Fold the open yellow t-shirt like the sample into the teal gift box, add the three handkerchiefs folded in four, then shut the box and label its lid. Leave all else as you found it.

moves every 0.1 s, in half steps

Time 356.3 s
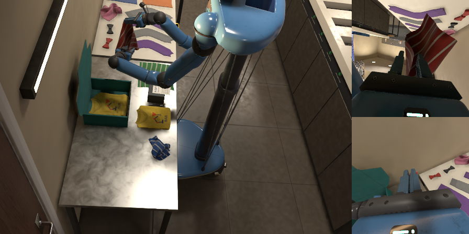C551 R463809668413540529531500595006e577834655 L474848652533531589406500535035e527825567

L505510517
hold
L500500502
hold
hold
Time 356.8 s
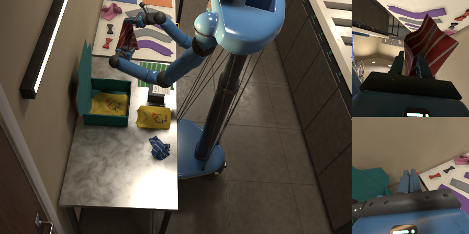C551 R463809668413540529531500595006e577834655 L474849653533531589406500535035e527825568

hold
L500500500500500500491
hold
hold
hold
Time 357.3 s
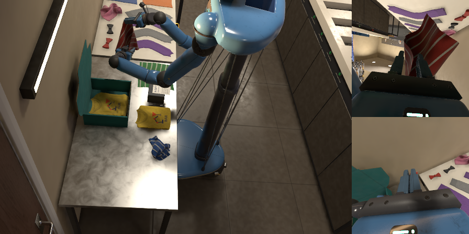C551 R463809668413540529531500595006e577834655 L474849653533531589406500535032e527825568

hold
L502500500500500500491
hold
L500498500500500500493
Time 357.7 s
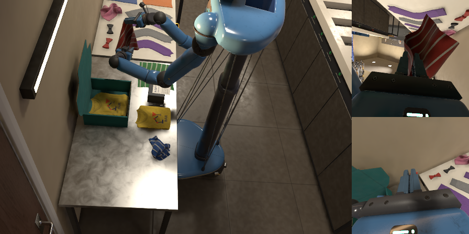C551 R463809668413540529531500595006e577834655 L474850653533531589406500535010e527825568

L500498500
L500500500500500500497
hold
L500498500500500500497
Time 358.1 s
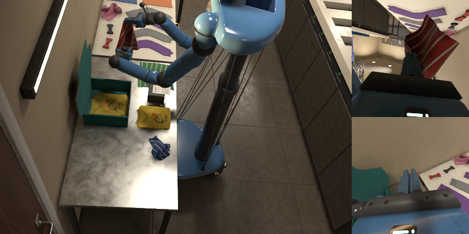C551 R463809668413540529531500595006e577834655 L474850653533531589406500535002e527825568

hold
hold
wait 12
R496502503494504499500 L493500495494496503500
R491506505488508498500 L484500488489494508500
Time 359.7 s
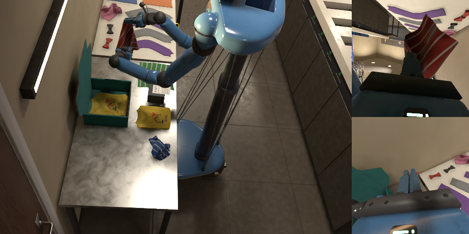C551 R463809668414541529532502595006e577834655 L473849653532532589406500534002e528825568

R485510508483512495500 L475500482483490511500
R481514511479514493500 L470502478478488514500
R480516513475516494500 L466502477476488514500
R480520513475516494500 L466500477478486514500
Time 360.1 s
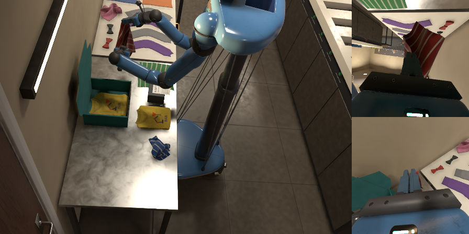C551 R459812670418549530542515589006e570832655 L467850648521548585404496527002e528826567

R479520511475516494500 L466500479478486514500
R479520509475516496500 L468500479476488514500
R477520510475516496500 L469500481476488514500
R478522512475516494500 L467500483476486514500
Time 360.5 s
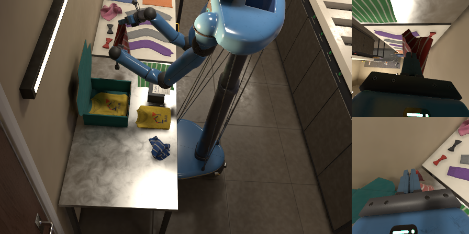C551 R454817673424558530554529579006e562830656 L460850644507564577402489518002e528825567

R477522510475516494500 L467500485476486514500
R477524510475516494500 L467500485476488516500
R477526510475516494500 L469500485476488516500
R477528510475516494500 L472500486478486514500
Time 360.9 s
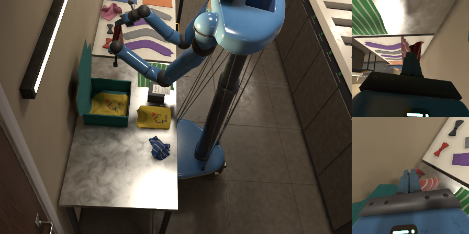C551 R448822675431567527564540565006e555827657 L453850640492577564402481511002e527825569

R477528510477516494500 L472500486478486514500
R477530510477516494500 L472498486476488514500
R475532510475516494500 L472498486476486514500
R473534508475516494500 L470500489476486514500
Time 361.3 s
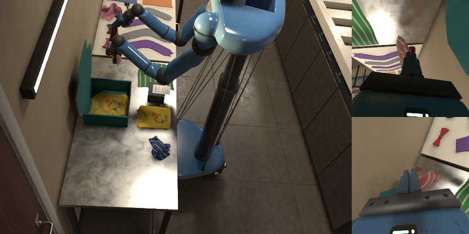C551 R443830677438575521574548548006e549824659 L446850637479585548404473505002e526823572

R473534508475516496500 L470500489476488516500
R473536506475516496500 L468498489476488516500
R472536502475516494500 L466498491478486514500
R470534501477516494500 L464500491478486514500
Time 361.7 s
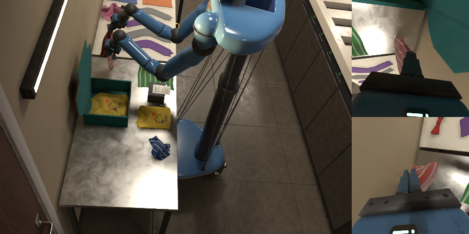C551 R436838678443581514581552529006e543821662 L439850635465589529407463502002e524821577

R466538501477516495500 L460502490478488514500
R464540500477514495500 L456500491480490513500
R462542500477514495500 L454502493480488513500
R462540500479514495500 L454504493479488511500
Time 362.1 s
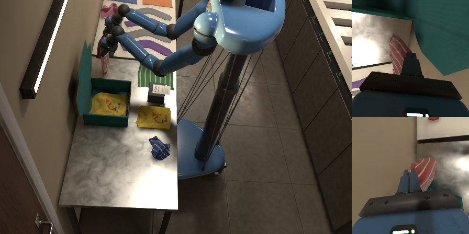C551 R428847678448585505585552510006e536816664 L429851633455589511411455500002e520817582

R467534499483510497500 L461502494483490511500
R478524499488508498500 L471502496489494508500
R490510500 L488500498495498505500
R498500498
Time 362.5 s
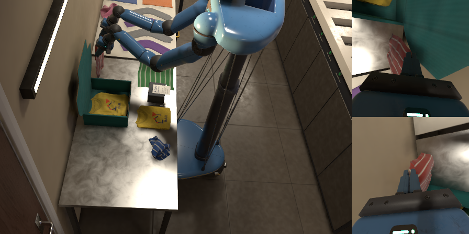C551 R423853679450587500587550500006e531811666 L423851632450587501413450500002e517813586

L502498500
hold
L500500500
hold
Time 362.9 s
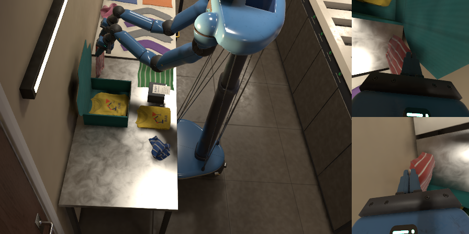C551 R423852678450587500587550500006e531811665 L423851632450586501414450500002e517813586

hold
hold
hold
hold
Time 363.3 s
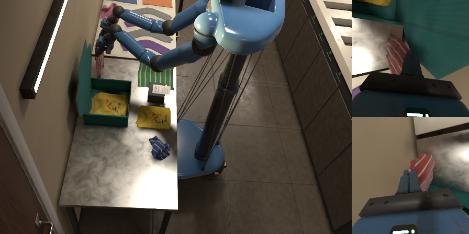C551 R423852678450587500587550500006e531811665 L423851632450586501414450500002e517813586

hold
hold
hold
hold
hold
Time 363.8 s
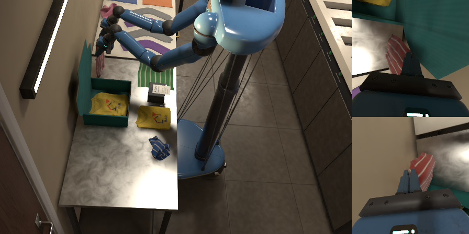C551 R423853678450587500587550500006e531811665 L423851632450586501414450500002e517813585

hold
hold
hold
hold
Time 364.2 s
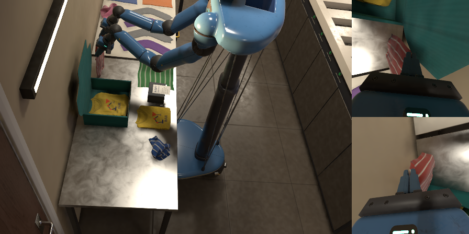C551 R423852678450587500587550500006e531811665 L423851632450586501414450500002e517813585

hold
hold
hold
hold
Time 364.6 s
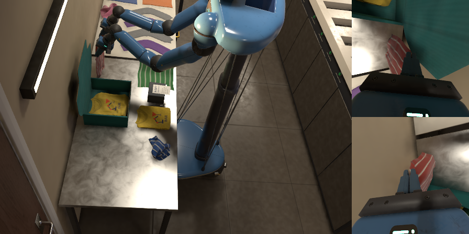C551 R423852678450587500587550500006e531811665 L423851632450586501414450500002e517813585

hold
hold
hold
hold
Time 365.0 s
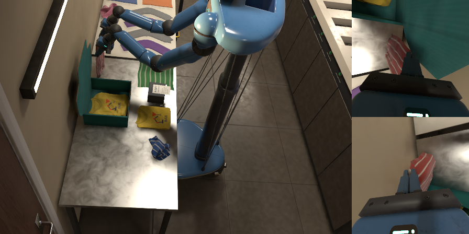C551 R423852678450587500587550500006e531811665 L423851632450586501414450500002e517813585

hold
hold
hold
hold
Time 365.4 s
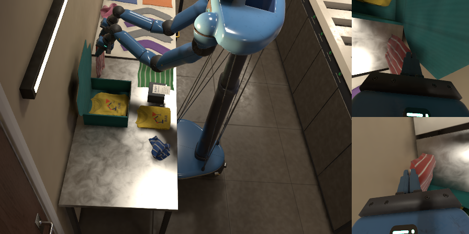C551 R423852678450587500587550500006e531811665 L423851632450586501414450500002e517813585

hold
hold
R502504500500506498500 L502504500500498498500
R506512499500514498500 L504512499499498496500
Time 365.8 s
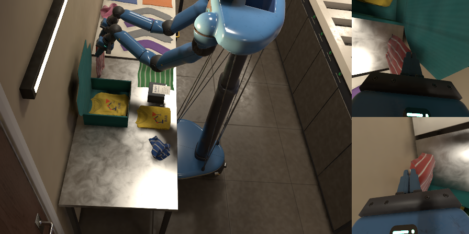C551 R423853678451587502587549497006e531811665 L423852632451587500413451500002e516813586

R510518500499524496500 L508518499499500496500
R516522500499530494500 L514520500499500494500
R520520501499532492500 L520520499499500492500
R524518500499530492500 L522518499501500492500
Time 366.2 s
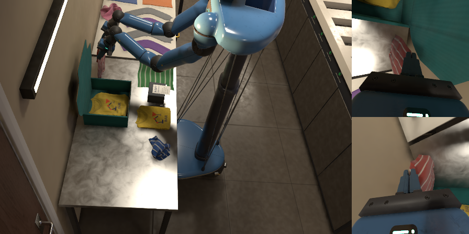C551 R427858679456589512586545477006e532812663 L426856632455589500411455500002e517813586

R530514499497524492500 L526516500501500494500
R535512501497516492500 L533512501501500494500
R540512500497514492500 L540510500499500492500
R544510499497512494500 L546510499499500492500
